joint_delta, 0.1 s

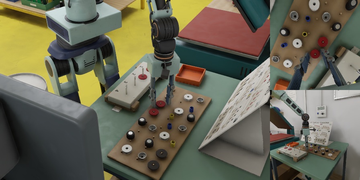R joints -18 46 -26 95 26 45 4, 559 -10 39, 0 -1 -100, -40 -92 1, 44. Torso joints 442. Base. Camera 1208 -640 771, -62 49 -61, 63 78 -1

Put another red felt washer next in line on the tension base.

R500500500500500500500485
